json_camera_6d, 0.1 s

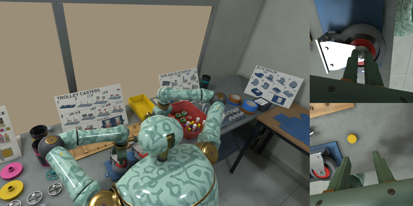R 35 119 1140, -11 81 58, 83 -25 50, 40. L -184 314 996, -10 81 58, 26 58 -77, 12. Base. Camera 926, 10 -81 -58
{"right": {"position": [0.035, 0.119, 1.140], "rotation": [-0.543, -0.539, 0.644, 0.833, -0.246, 0.496], "gripper": 0.040}, "left": {"position": [-0.184, 0.314, 0.996], "rotation": [0.960, -0.071, 0.272, 0.262, 0.582, -0.770], "gripper": 0.012}, "base": [0.000, 0.000, 0.000]}

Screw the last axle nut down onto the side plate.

{"right": {"position": [0.035, 0.119, 1.139], "rotation": [-0.543, -0.538, 0.644, 0.833, -0.246, 0.496], "gripper": 0.040}, "left": {"position": [-0.183, 0.315, 0.997], "rotation": [0.972, 0.205, -0.114, -0.211, 0.549, -0.809], "gripper": 0.008}, "base": [0.000, 0.000, 0.000]}
